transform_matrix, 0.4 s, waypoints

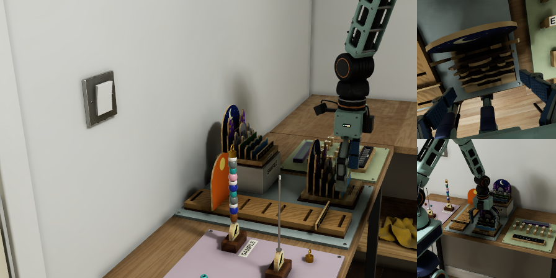R 379 -187 48, 1 0 -100, 6 -100 0, 138. Camera 89 1000 561, 47 -82 -32, -87 -49 -3
matrix: 0.998 0.063 0.007 0.379 0.063 -0.998 -0.004 -0.187 0.006 0.005 -1.000 0.048; gripper: 0.138

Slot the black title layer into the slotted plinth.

matrix: 0.998 0.064 0.005 0.379 0.064 -0.998 -0.004 -0.126 0.004 0.005 -1.000 0.088
